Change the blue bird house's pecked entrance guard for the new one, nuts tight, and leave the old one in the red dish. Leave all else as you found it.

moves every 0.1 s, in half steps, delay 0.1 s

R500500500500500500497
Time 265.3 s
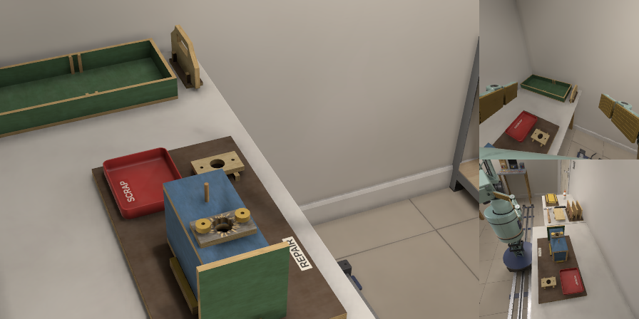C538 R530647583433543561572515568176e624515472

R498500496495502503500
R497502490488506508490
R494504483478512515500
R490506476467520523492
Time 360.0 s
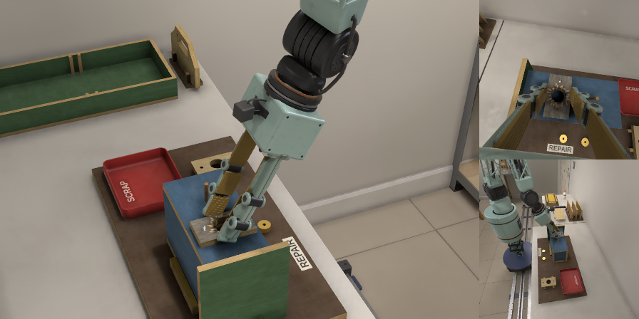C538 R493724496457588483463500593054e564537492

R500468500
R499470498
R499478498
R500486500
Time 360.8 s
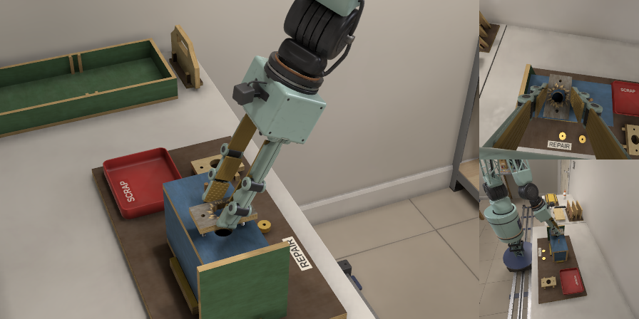C538 R493717496457588483463500593054e570533489

R497484504
R493470512
R482470540
R463482571
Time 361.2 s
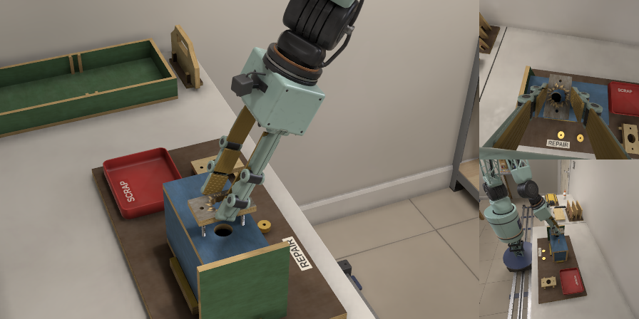C538 R492713498457588483463500593054e572532488

R453494591499498498500
R451498597
R450500600
R449498598
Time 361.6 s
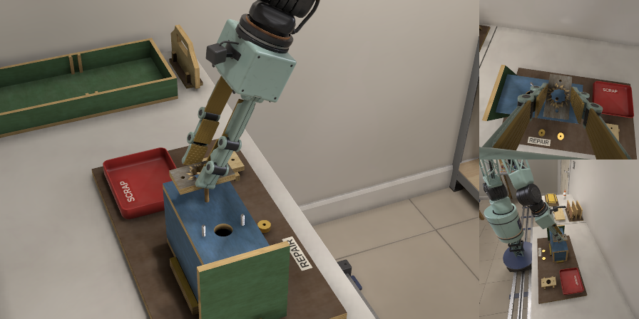C538 R483711517459589481461502592054e570535497

R449498598
R449500598
R449504596
R447514592
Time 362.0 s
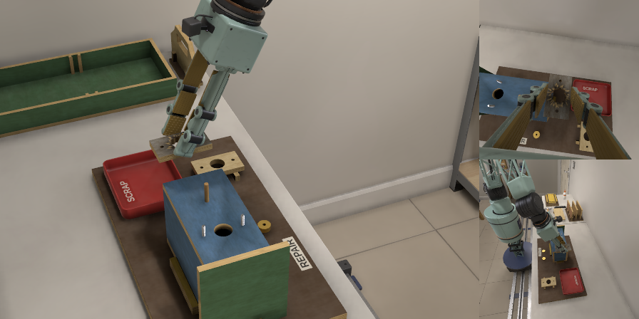C538 R471712541459589481462502592054e563544511

R448536585
R450556575
R454578558
R460592541504502505500
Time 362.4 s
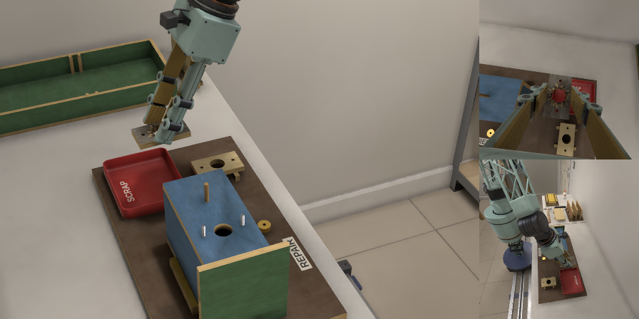C538 R461723558459589480461503592054e553558524

R466598530
R468596526
R475584521
R481566516
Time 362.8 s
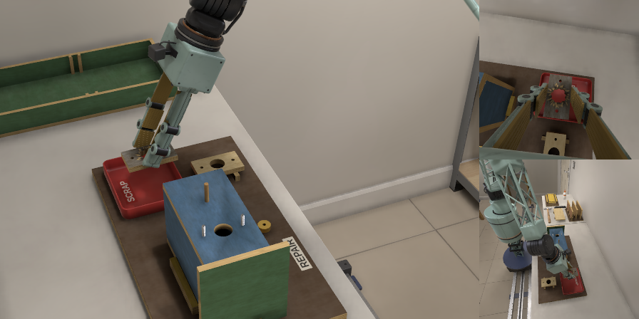C538 R454743564458589481462501592054e542573534

R488542508
R493522503
R496508502
hold
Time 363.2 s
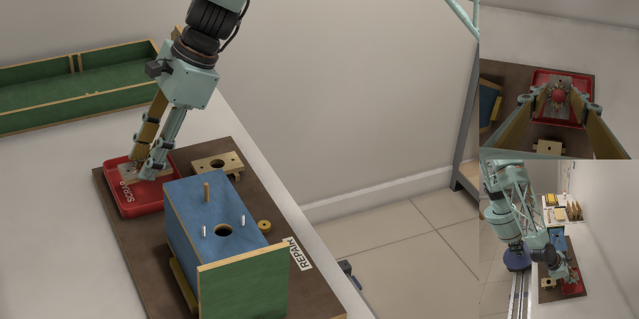C538 R452749565457589482462500593054e539578536

R499500498
hold
hold
hold
R499516503
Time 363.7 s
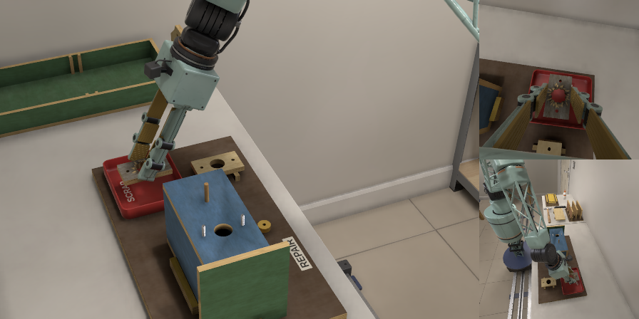C538 R452749565457589483462500593054e539578536

R498530505
R498540505
R500536504501502502500
R500528504501504502500
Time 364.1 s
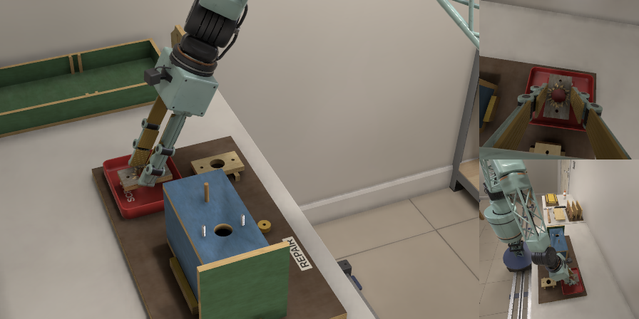C538 R452756566457589482462500593054e537583539

R501520502
R501516502
R498514501500500500519
hold
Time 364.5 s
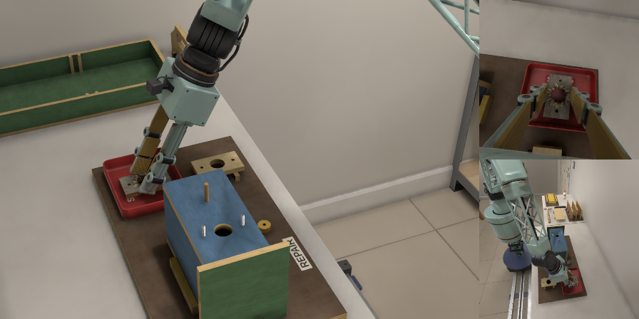C538 R452760567457589483463500593054e535586540

R500502500
hold
hold
hold
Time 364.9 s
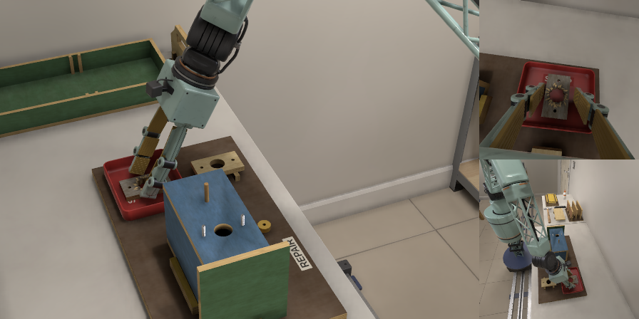C538 R451761567457588483463500593074e535586540

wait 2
R500484500
R502466499
R508440503
R519430507
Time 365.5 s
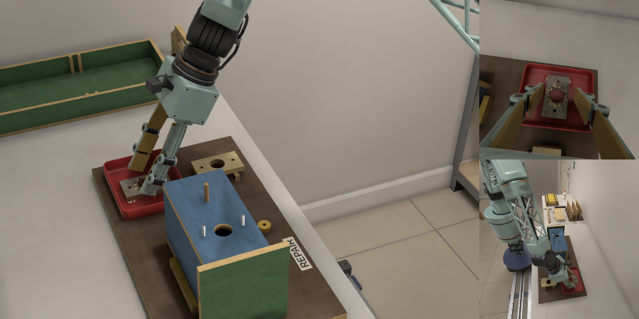C538 R452756566456588483463500593074e538581538

R548442517
R577468525
R593488531
R597494531
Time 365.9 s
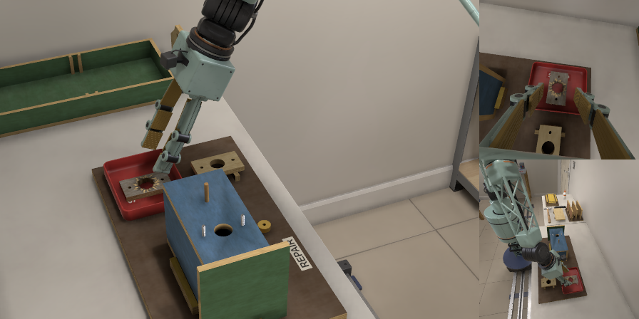C538 R464745571456588484464499593074e549572540

R598498533
R591504532
R572512525
R550522516
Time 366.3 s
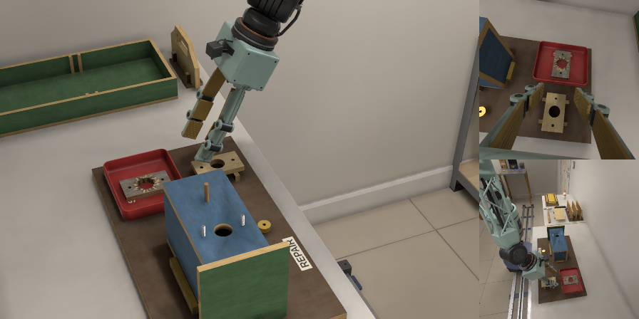C538 R484745578455588484464499593074e560569546

R528526507
R511520504
R503510501
hold
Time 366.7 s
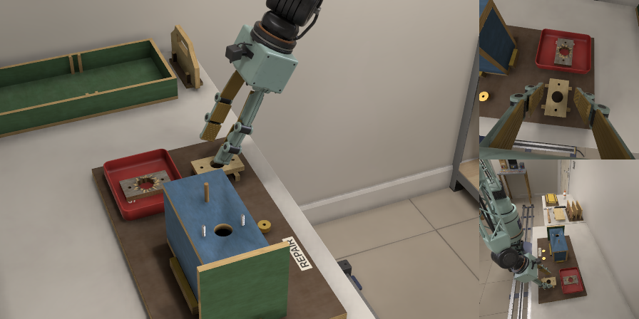C538 R489749579456588483463500593074e561571549

R499502498
hold
hold
hold
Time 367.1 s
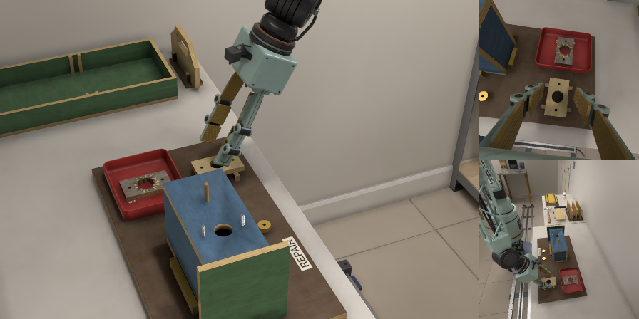C538 R488750579457588483463500593074e560571549

R500514500
R499528498500498500500
R499534498
R499528498
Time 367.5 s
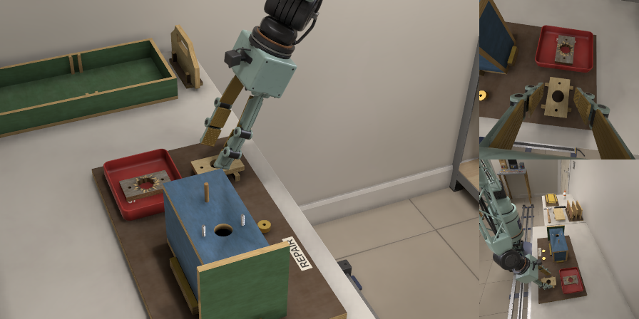C538 R488754579457589482463500593074e559575551

R500522500
R500518500
R500510500
hold
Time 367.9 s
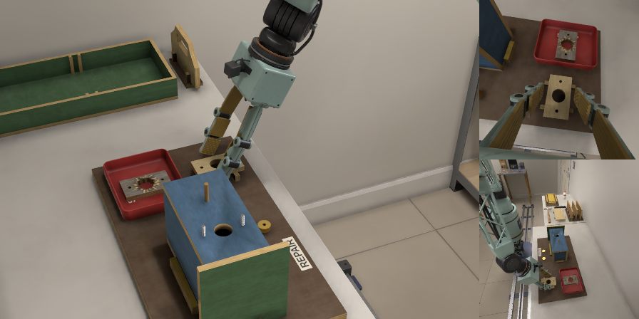C538 R488758579457588482462500593074e557577553

hold
R501500502502500499471
hold
hold
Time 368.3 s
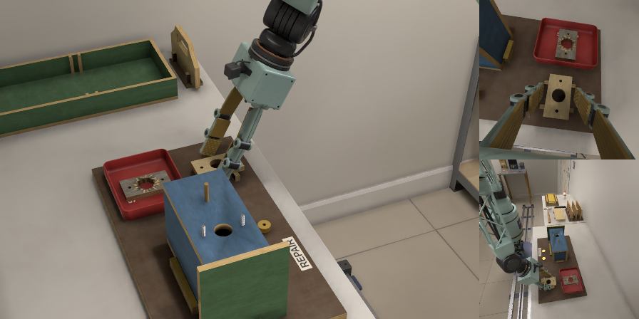C538 R488758579457589483463499593068e557577552

hold
hold
hold
hold
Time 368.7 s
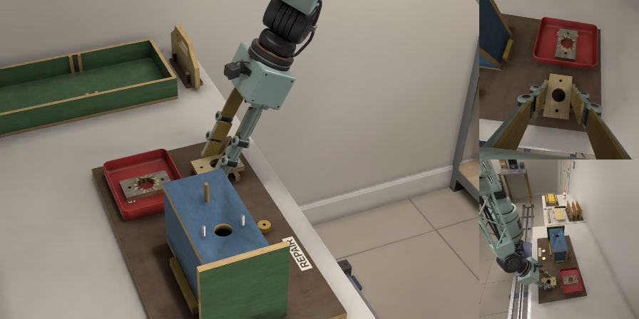C538 R488758579457589483463499593054e557577552

hold
R499484498
R499464498
R501438493
R501422488
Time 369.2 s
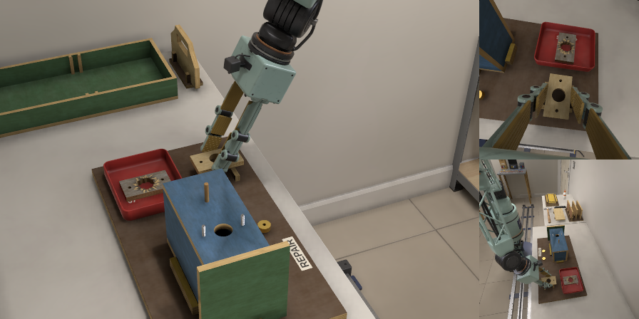C538 R488751578457589484463499593054e560572549

R502406481497500499500
R502402477
R501402470
R500404464
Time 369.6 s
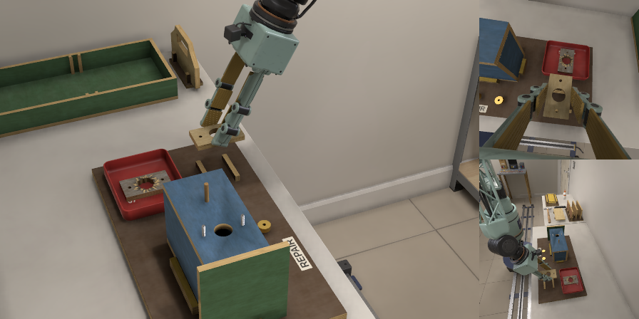C538 R489730573457589484463499593054e567557537

R502412453
R503424437
R504442420
R504458407
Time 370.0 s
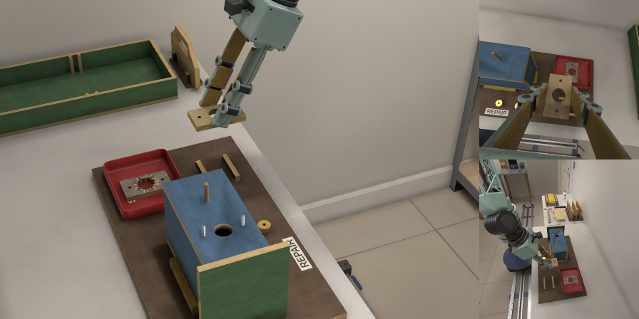C538 R490714560457589484463499593054e574544522

R505478400
R506490397497496499500
R506498397
R506500397
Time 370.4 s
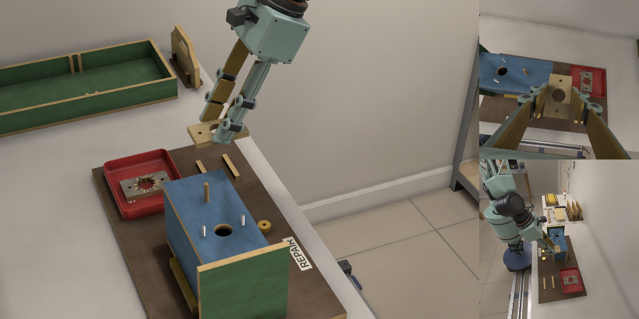C538 R491710539457589484463499593054e575537508

R505500395
R507500395
R507500395
R506502397
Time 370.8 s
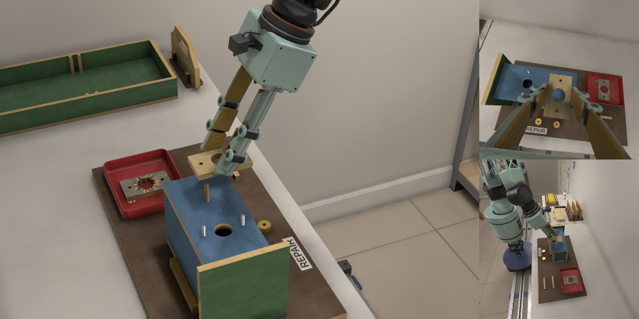C538 R492710516457589484463499593054e576532496

R507504403
R507506412
R505518437
R500532464
